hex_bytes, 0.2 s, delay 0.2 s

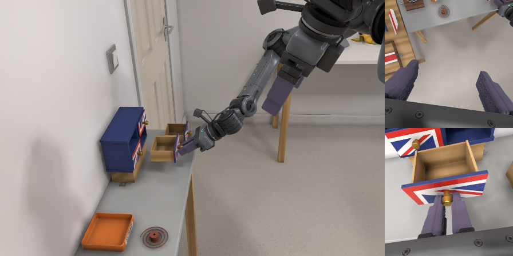R -72 738 1056, -83 56 7, 9 0 100, 15. L 145 274 554, -28 93 25, 54 -7 84, 94. Base. Camera 819, -3 52 85, 100 5 0

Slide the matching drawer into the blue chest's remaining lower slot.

8B68C18C27EC7FD811FFF800800800800800800000800800800
